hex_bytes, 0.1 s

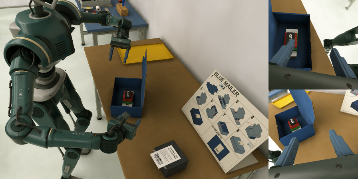R 17 718 627, 37 36 86, 92 0 -39, 65. L -64 676 1029, -17 70 -69, -97 0 25, 75. Base. Camera 1763, 3 66 75, 100 -4 0

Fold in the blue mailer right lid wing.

80080080080080080068580080080080080080051084F75A875
